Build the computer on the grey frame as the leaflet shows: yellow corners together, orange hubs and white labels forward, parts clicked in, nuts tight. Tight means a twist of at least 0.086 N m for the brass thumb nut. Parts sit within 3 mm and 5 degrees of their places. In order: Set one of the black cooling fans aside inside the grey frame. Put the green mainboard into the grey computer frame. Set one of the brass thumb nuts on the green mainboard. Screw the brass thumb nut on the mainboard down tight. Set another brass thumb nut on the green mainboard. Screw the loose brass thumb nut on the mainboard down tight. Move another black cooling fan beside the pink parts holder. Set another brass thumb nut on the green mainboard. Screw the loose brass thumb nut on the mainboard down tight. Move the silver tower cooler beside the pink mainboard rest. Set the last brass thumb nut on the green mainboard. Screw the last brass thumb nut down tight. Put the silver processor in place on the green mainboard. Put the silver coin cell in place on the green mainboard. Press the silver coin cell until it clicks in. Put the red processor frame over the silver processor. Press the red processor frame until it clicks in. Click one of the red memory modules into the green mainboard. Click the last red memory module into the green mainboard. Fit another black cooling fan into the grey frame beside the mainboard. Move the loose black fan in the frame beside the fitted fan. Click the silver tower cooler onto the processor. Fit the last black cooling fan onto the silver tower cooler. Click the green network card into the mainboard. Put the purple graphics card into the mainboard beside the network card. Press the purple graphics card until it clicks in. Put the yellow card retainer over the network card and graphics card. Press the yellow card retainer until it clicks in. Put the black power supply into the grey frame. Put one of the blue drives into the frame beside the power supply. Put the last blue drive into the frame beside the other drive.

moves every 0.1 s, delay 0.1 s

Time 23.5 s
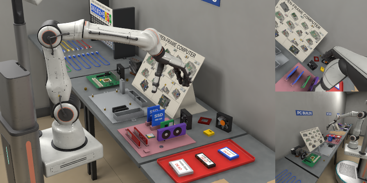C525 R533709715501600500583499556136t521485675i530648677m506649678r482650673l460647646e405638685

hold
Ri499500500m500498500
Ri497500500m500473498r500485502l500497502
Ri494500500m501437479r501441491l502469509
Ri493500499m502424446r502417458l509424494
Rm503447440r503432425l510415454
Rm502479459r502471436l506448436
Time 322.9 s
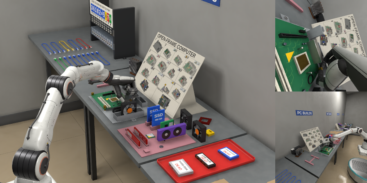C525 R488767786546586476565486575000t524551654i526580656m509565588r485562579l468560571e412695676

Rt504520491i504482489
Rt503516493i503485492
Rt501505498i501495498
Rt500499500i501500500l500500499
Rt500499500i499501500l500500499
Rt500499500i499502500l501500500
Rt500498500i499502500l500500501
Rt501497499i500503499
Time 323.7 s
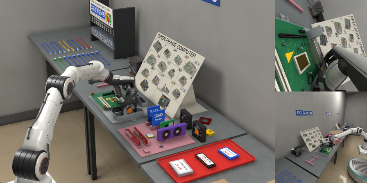C525 R488767786546586476565486575004t524548654i526582657m509565589r485562579l468560571e412695676

Rt500497499
Rt500498500i500503500m500499502r500499501l501499501
Rt500501501i499503501m500499507r500497506l502496504
Rm500499507
Rm500499505r500498505
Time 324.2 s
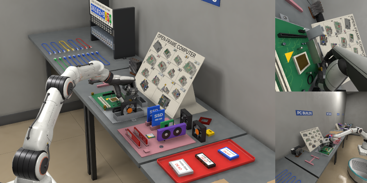C525 R489767786546586476565486575008t524545654i526586656m509564592r486560581l468558573e412695676

Rm500499505r500498504l501500502
Rm500499506r500499506l501500502
Rt500499500m500500503r500499506l500501505
R500498499501500500500m500500503r500500503l500500505
R500498499504500503500m500500503r500500503l500501504
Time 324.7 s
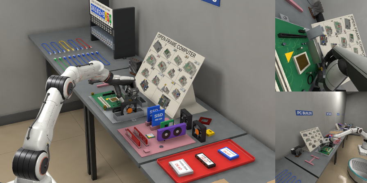C525 R489767786546586476565486575007t524546654i525587657m509562601r486557590l469556579e412695676

R500497498507500507500l501500502
R501497497510500510500m499500503r500500502l501500502
R501498498511500511500
R501498498511500512500l501499501
R501498498512500512500m500500501
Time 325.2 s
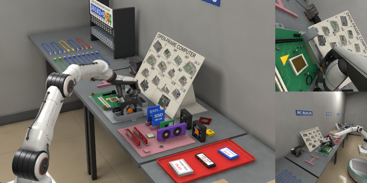C525 R488767787534593488567485573008t524546654i525588657m509562605r486557594l470556584e414690671

R501498497512500512500l500499501
R501499498511500511500
R501499498509500509500
R501499498507500507500
R500498498504500504500
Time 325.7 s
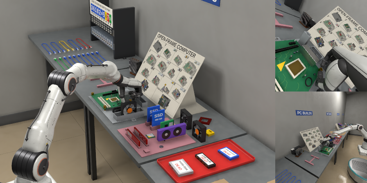C525 R488767787514599507570485570008t524545654i525588657m509561605r486557594l469555585e417684664

hold
hold
hold
Rt500505501i500495500
hold
Rt500504500i501495500
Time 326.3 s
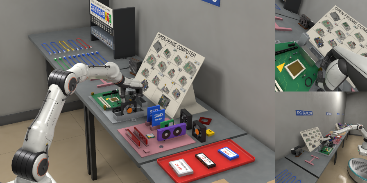C525 R488767787511599510570485569004t524548655i525585657m509561605r486557594l469555585e418683663

Rt500498500i501494500
Rt500498499
Rt500500499i500499499
Rt500505498i500498498m500500499r500500499l501501499
Rt501508497i501494496m500500496r500500496l501501496
Rt501510497i501492496m500500495
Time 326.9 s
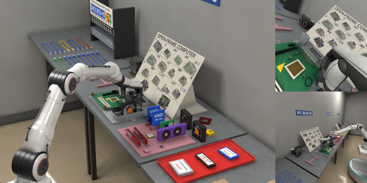C525 R488767787511599510570485569002t524548654i526581657m509562605r486557594l470555585e418684663

Rt501508497m500500495r500500496l501501496
Rt501509497i501492496m500500495r500500496l501501496
Rm500500496r500500496
Rm500500496r500501496l500501497
Rm500500496r500501496l500501497
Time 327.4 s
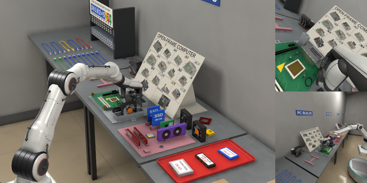C525 R487767787511599510570485569001t524549654i526580656m509562597r486557587l470557578e418683663

Rm500500496r500501496l500501497
Rm500500496r500501496l500501497
hold
Rm500501497r499502498l500501498
hold
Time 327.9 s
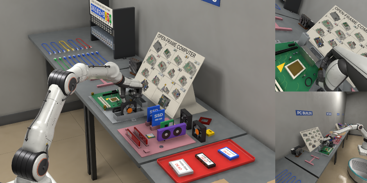C525 R487767787511599510570485569001t524549654i526580656m509562590r486559581l469559573e418683663

hold
Rm500501500r500502499
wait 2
Rt501504498i501496498m500499502r500499502l500500501
Rt500496500i500504500m500499503r500498503l500499503
Rt498495500i501505500m500499504r500498504
Rt494497500i506503500m500500503r500499503l501499503
Rt489502500i510498500m500500503r500500503
